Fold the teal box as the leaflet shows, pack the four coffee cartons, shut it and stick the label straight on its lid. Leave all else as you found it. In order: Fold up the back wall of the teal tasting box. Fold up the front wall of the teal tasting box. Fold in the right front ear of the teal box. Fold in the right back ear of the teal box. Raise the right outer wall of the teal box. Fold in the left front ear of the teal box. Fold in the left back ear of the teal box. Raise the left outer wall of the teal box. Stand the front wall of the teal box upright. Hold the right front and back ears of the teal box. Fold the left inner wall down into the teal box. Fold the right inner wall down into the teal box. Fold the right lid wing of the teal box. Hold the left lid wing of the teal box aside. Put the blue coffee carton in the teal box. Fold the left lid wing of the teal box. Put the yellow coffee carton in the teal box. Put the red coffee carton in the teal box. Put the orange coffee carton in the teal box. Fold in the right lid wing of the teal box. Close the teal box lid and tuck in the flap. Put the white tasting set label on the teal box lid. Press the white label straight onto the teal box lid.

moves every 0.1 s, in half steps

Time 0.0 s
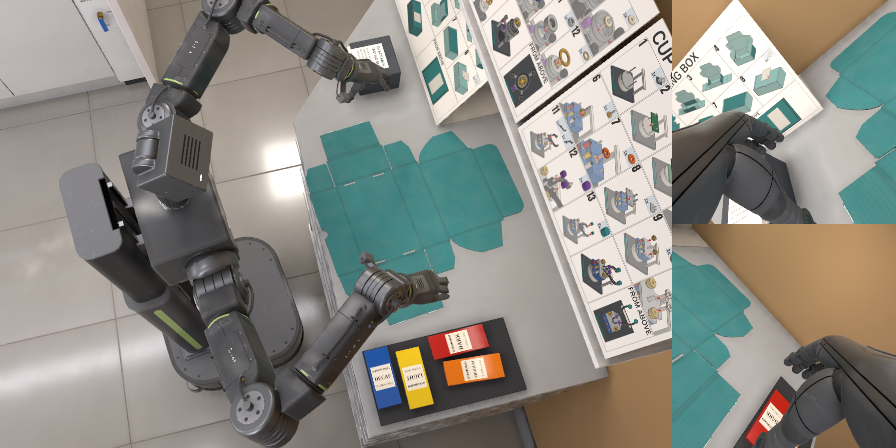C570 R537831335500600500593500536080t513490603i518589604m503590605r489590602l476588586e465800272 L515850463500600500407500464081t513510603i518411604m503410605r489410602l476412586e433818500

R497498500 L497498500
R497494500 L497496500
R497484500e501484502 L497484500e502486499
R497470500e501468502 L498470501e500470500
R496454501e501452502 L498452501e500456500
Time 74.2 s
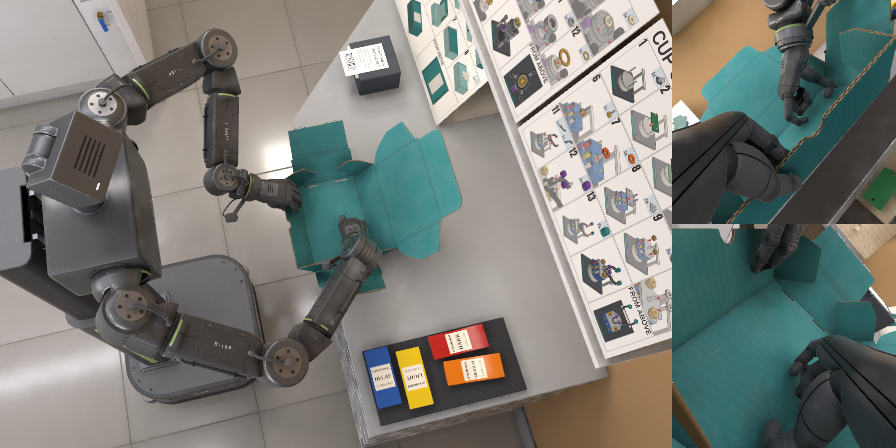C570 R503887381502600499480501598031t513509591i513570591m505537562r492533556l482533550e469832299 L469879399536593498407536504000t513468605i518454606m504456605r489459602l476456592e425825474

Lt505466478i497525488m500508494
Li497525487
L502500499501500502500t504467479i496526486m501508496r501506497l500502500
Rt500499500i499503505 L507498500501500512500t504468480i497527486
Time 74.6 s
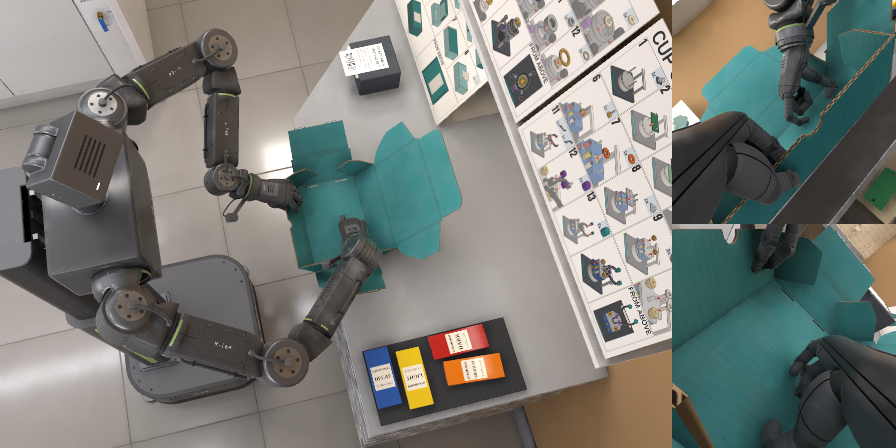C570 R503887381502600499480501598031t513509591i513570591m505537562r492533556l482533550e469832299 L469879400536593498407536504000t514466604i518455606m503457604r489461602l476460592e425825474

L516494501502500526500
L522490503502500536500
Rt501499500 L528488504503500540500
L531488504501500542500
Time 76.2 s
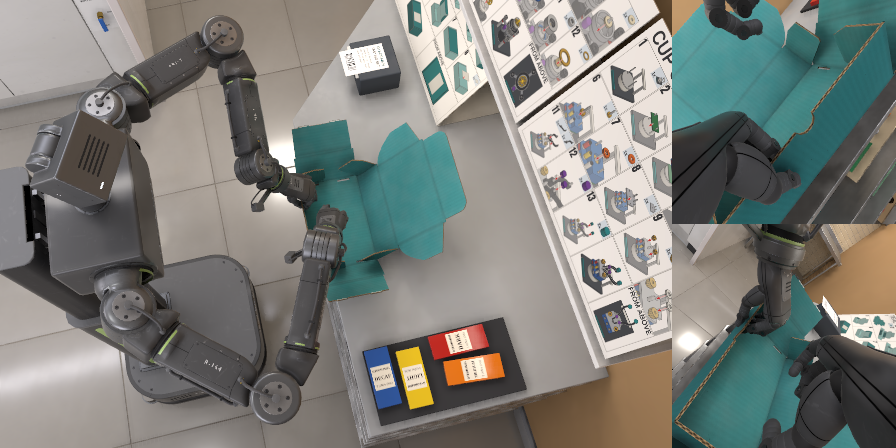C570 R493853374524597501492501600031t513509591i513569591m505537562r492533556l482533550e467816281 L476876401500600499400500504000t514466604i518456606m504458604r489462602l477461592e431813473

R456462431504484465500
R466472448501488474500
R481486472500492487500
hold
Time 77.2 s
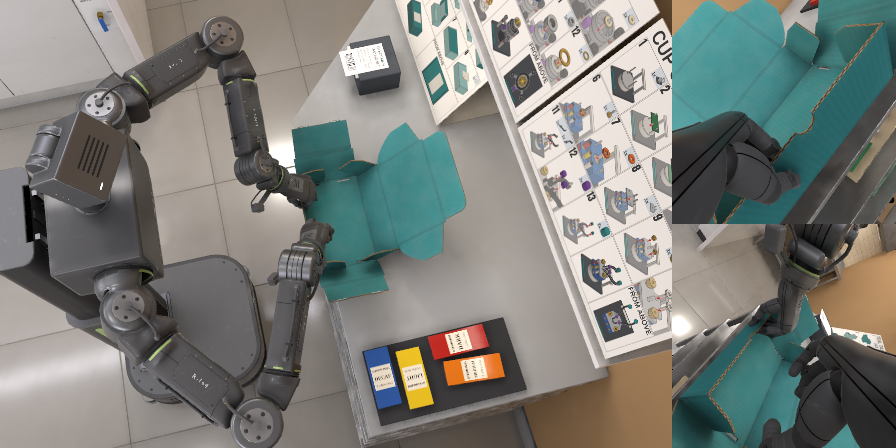C570 R488849365537593504485501599031t513509591i513569591m505537562r492533556l482533550e460813269 L476876401500600500400500504000t514466604i518456606m503458604r490462602l477461592e431813473

hold
hold
Lt501467480i497526485m501504498r501505497
hold
hold
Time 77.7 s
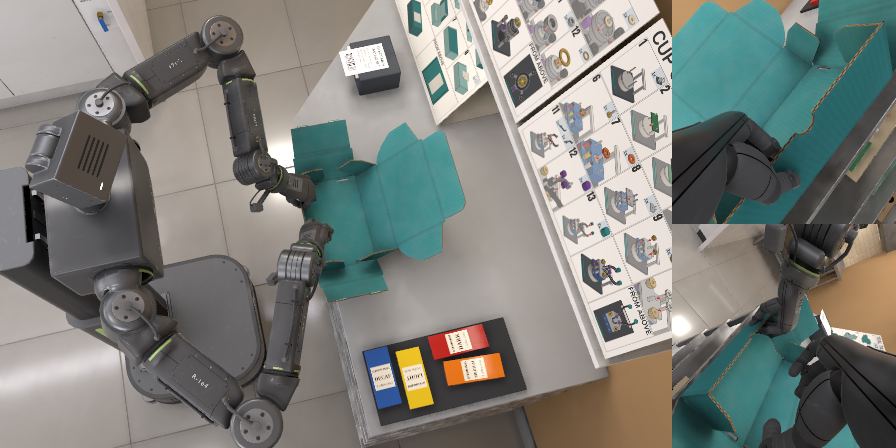C570 R488849365537593504485501599031t513509591i513569591m505537562r492533556l482533550e460813269 L475876401500600500400500504000t513466604i518456606m503458604r489462602l477461592e430813473

Ri500501501
Rt500498505i500504507m500500507r500500502
Rt502491511i501511512m499508525r500498515l501497508
Rt501485512i503516511m498531539r498515538l500505528
Rt500484507i504513505m499550533r498542544l496530539
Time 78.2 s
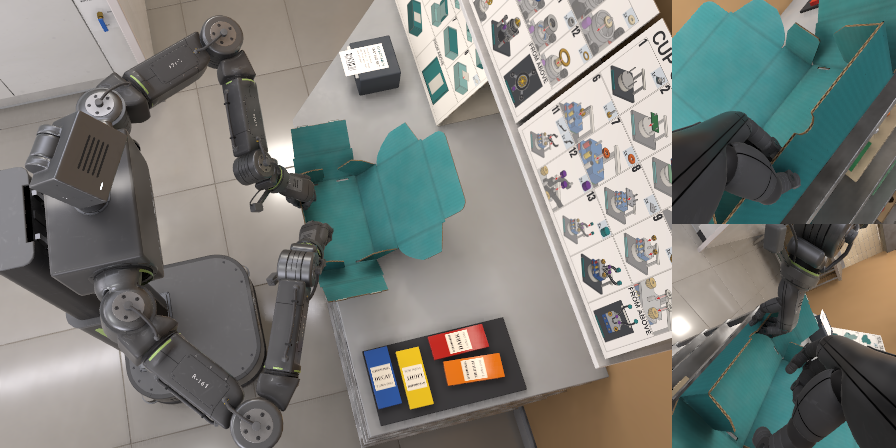C570 R488849365537593504485501599042t514504599i513579602m504539580r492531565l483531556e460813269 L475876401500600500400500504000t513466604i518456606m503458604r489463602l477461592e430813473

Rt499489502i504505502m499538518r498553529l493555526
Rt498495500i502502500m500522503r500541509l494549507
Ri501501500m500510500l498527495
Rt499499500m500507499r500509498l500509496
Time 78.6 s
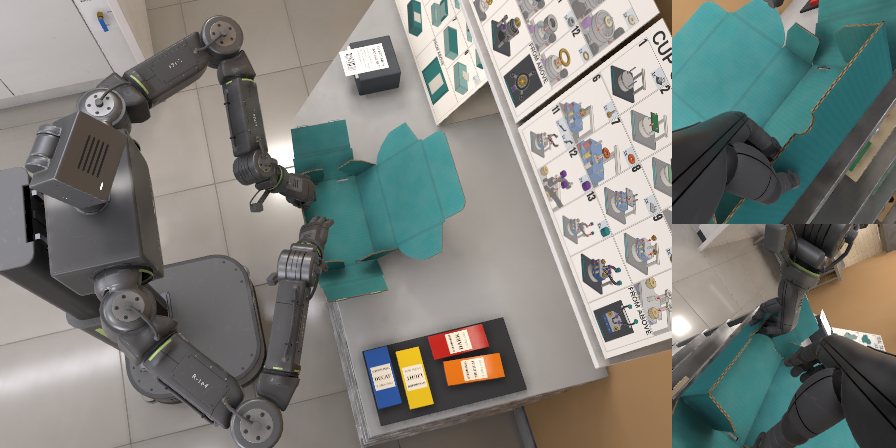C570 R488849365537593504485501599080t513490603i517588604m503584606r490584604l476583588e460813269 L475876401500600499400500504000t513466604i518456606m503458604r489463602l477461592e430813473

R506500501t500504501i500495501m500496499r500498499l501496502
R528508504502496499500t500510501i500489501m500489499r500491499l501491504
R550514507503494498500t500513501i500487501m500489500r500489500l501490504 Lt500468480i497527485m501504498r502506497
R565520507504492499500i500489499m500488500r500489500l500491503
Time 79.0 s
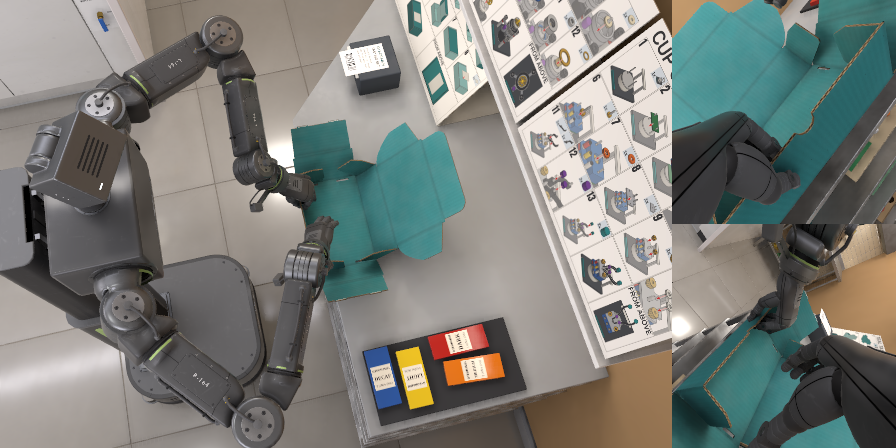C570 R492850366537593506483501599068t513498605i517578606m503579605r490580602l477578590e461814270 L475876401500600500400500504000t513466604i518456606m504458604r489463602l477461592e430813473

R568520507506490498500t500506499i500489500m500488500r500488500l500491501
R569520506506490498500t500505499i500494500m500490500r500489500 Lm500503499
R568520507505490496500t500509499i500495500m500495500r500495500l500495500
R569520509503492498500t500503500i500498500m500499500r500497500
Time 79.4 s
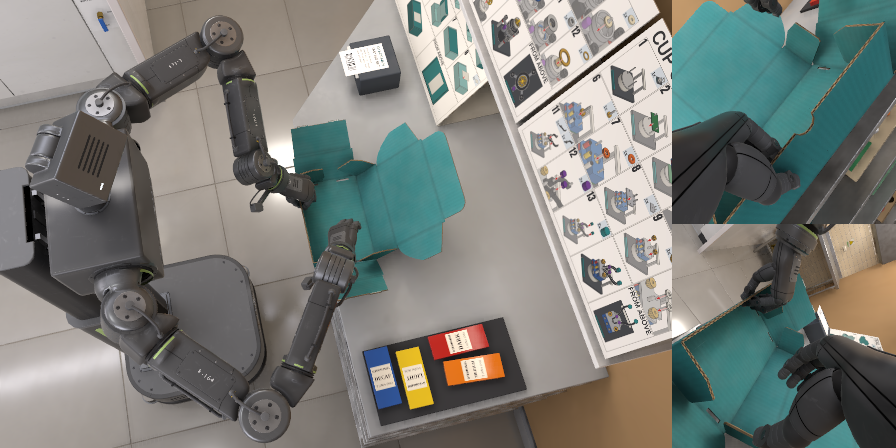C570 R505854367537592511477498597047t513507605i517568605m503567605r490567602l477569592e463817274 L475876401500600500400500504000t513467604i518456606m504458604r489463602l477461592e430813473

R563526508503492498500t501514499i500491499m500496499e517510530
R549536506t500502500i500498500m500499500e513514528
R534544505t500508499i500496500m500497500
R520550503502500499500t500498500i500503500m500501500
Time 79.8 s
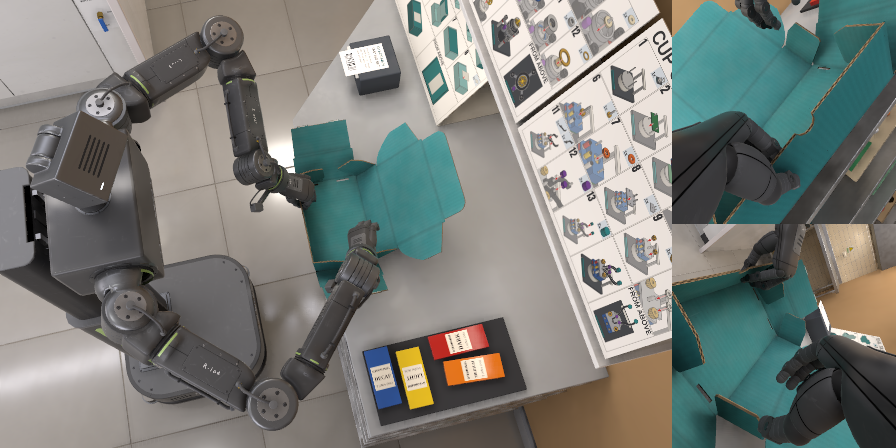C570 R515859368537592514474496596036t513515604i517563605m503565605r490566602l477568592e466819279 L475876401500600500400500504000t513467604i518456606m504458604r489463602l477461592e430813473

R510552503t500498500m500501500
R507552502
R506546501
R503530500 Lr503506496
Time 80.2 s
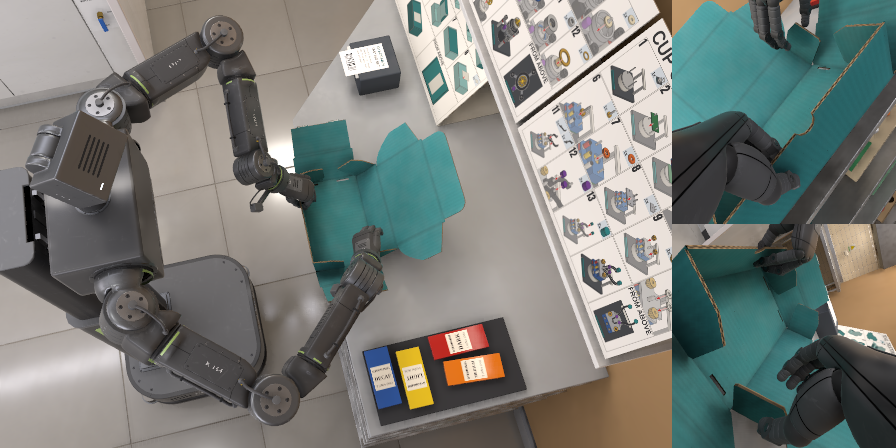C570 R517869369537592514474496596039t513513604i517565605m503565605r490566602l477568592e465824281 L475876401500600500400500504000t513467604i518456606m504458604r489463602l477461592e430813473

hold
hold
hold
Rt500501500i500499500m500499500r500498500l500499500
Rt500505500i500495500m500495500r500495500l500495500
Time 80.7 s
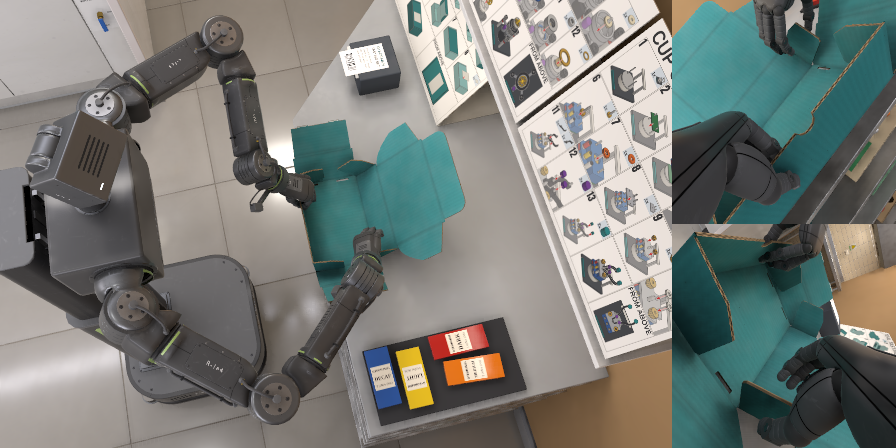C570 R517871369537592514474496596039t513513604i517565605m503565605r490566602l477567592e465824281 L475876401500600499400500504000t513467604i518456606m504458604r490463602l477461592e430813473

Rr500495500
Rt500504500i500496500m500496500r500495500l500495500
Rt500504500i500496500m500496500r500495500l500495500 Lr501505497
Ri500496500m500496500r500495500l500495500
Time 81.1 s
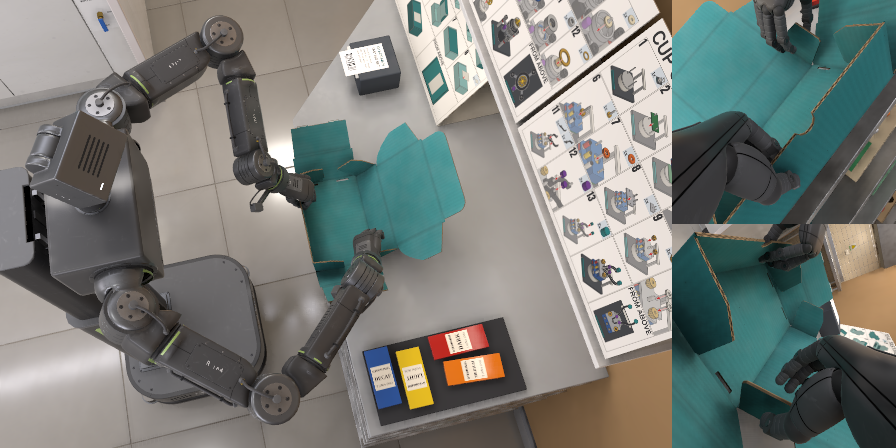C570 R517871369537592514474496596029t513519604i517560605m503560605r490559602l477561592e465824281 L475876401500600499400500504000t513467604i518456606m504458604r490462602l477461592e430813473

Rt500503500i500496500m500496500r500495500l500495500
Rt500504500i500496500m500496500r500495500l500495500
Ri500496500m500496500r500494500l500495500
Rt500504500i500496500m500496500r500494500l500495500
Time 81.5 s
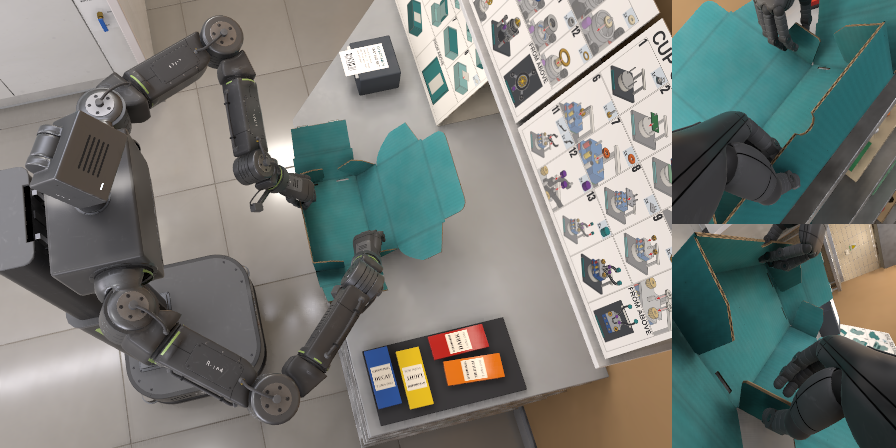C570 R517871369537592514474496596019t513523604i517555605m503555605r490553602l477555592e465824281 L475876401500600499400500504000t513467604i518456606m504458604r490462602l477461592e430813473

Rt500504500i500496500m500496500r500494500l500495500
Rt500504500i500496500m500496500r500494500l500495500
Rt500504500i500496500m500495500r500494500l500495500
Rt500505500i500496500m500495500r500495500l500494500
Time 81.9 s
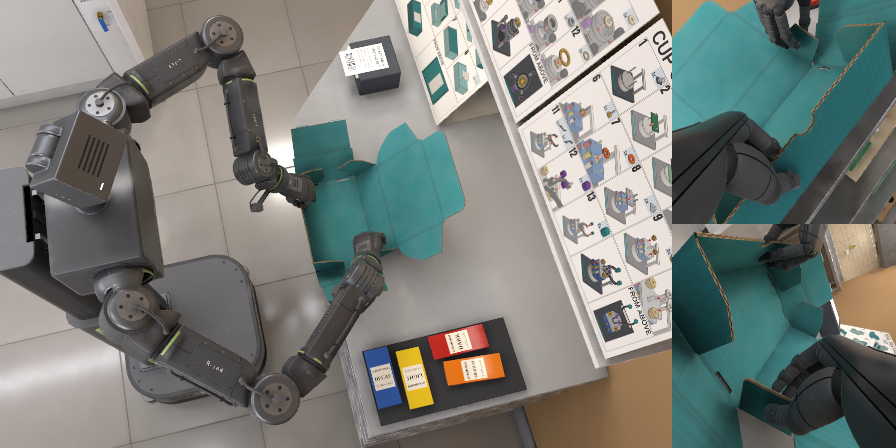C570 R517871369537592514474496596010t513527604i517550605m503549605r490545603l476548592e465824281 L475876401500600499400500504000t513467604i518456606m504458604r490462602l477461592e430813473

Rt499505500i500496500m500495500
Rt499505500i500496500m500495500l501497500
Rt499500500i500495500m500495500
Rt500499500i500495500r500499499
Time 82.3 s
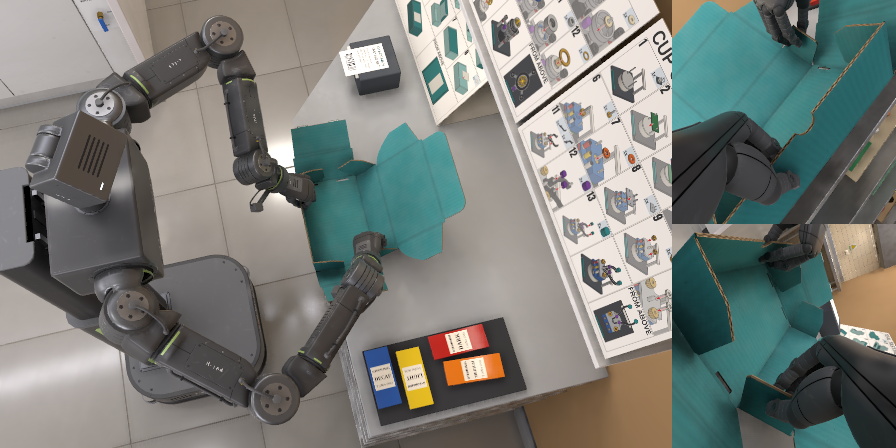C570 R517870369537592514474496596001t512530605i517545605m503544605r490543603l477544592e465824281 L475876401500600499400500504000t513467604i518456606m504458604r490462602l477461592e430813473

Rt501513495i500495497m500498498r500497498l500498500
Rt504529487i499489494m501496497r500496498
Rt506539477i499484490m501492495r501495498
Rt505535479i499483490m501491495r501494497
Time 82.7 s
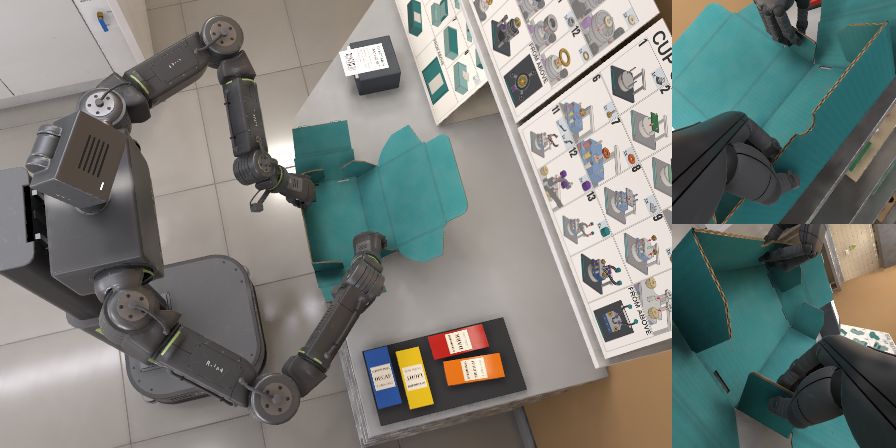C570 R517871369537592514474496596000t513533604i516544605m504544605r489543602l477542592e465824282 L475876401500600499400500504000t513467604i518456606m504458605r490462602l477461592e430813473

Ri500481489m500489494r502493497l500499500
hold
hold
B502500500
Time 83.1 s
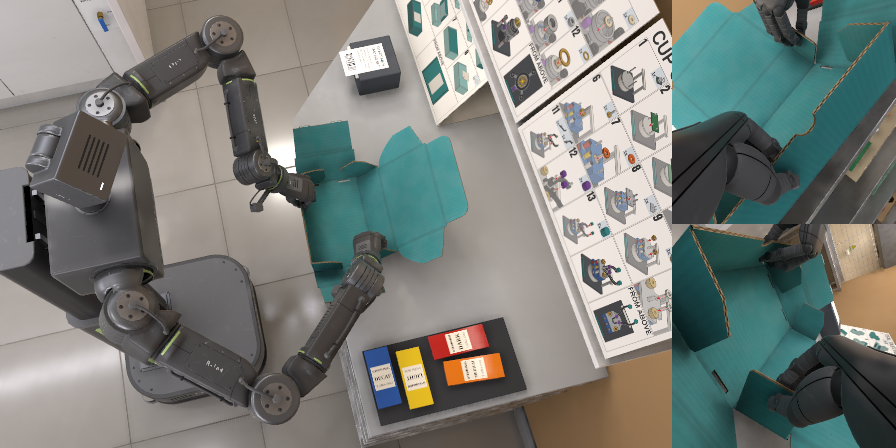C570 R517871369537592514474496596000t514534604i517544605m506544605r490543603l477541592e465824282 L475876401500600499400500504000t513467604i518456606m504458605r490462602l477461592e430813473

B510499501
B522497502
B533496504
B541495505
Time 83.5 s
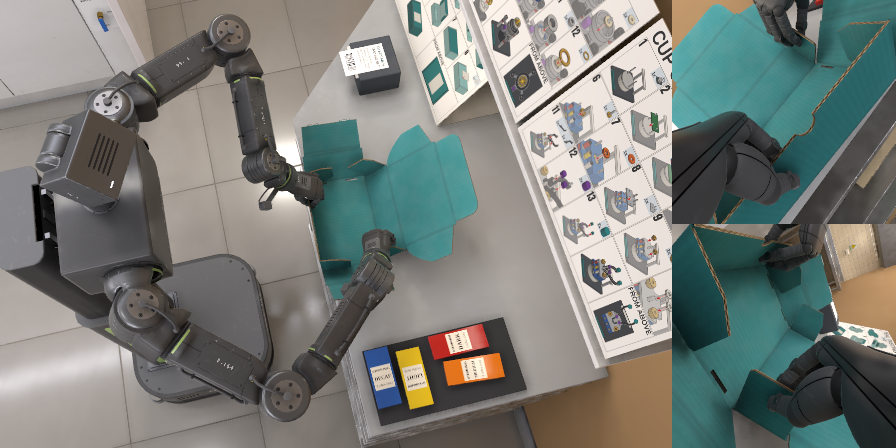C570 R524870371537592514473496596000t514534604i517544605m507544605r490543603l477541592e474825283 L482876402500600499400500504000t513467604i518456606m504458605r490462602l477461592e438813474

B545495505
Rm498488493r500493496 Lt501468481i497527484m500502499 B544495505
B538496504
Rt503532480r501493496 B529497503
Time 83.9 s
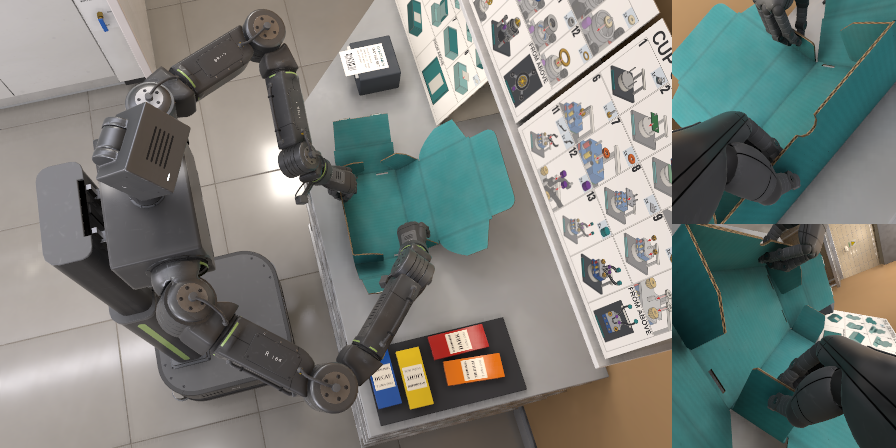C570 R544871375536592515472496596000t514535603i517544605m503543605r489542602l477541592e493824287 L501876406500600499400500502000t513467604i518456606m504458605r490462602l477461592e455813477

Rm501489494r502492496 B516498502
R493496500
hold
hold
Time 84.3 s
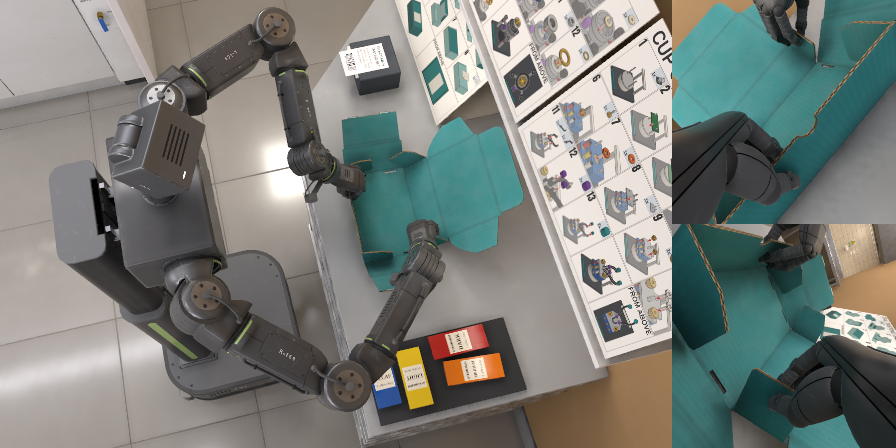C570 R547870376537592515471496596000t513535603i517544605m503543605r490543602l477541592e498824287 L504876407500600500400500502000t513467604i518456606m504458605r490462602l477461592e458813478

hold
hold
hold
Rt503531481
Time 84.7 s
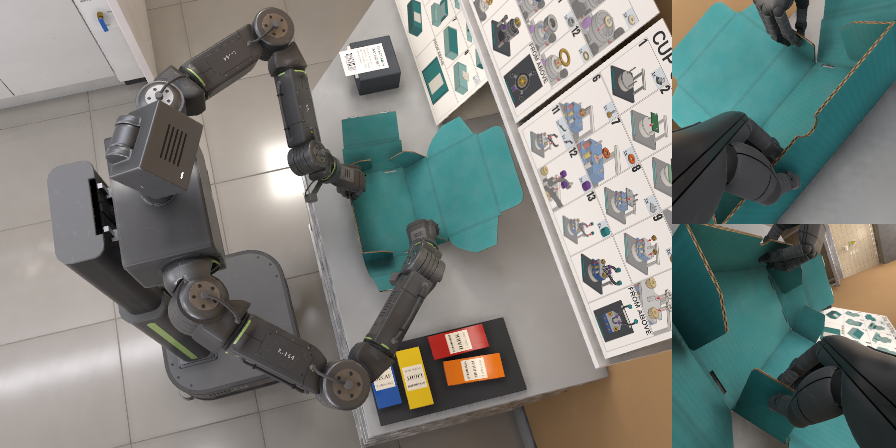C570 R547871376536592515471496596000t513535603i517544605m503543605r490542602l477541592e498824288 L505876407500600499400500502000t513467604i518456606m504458605r490462602l477461592e458813478

hold
hold
hold
hold
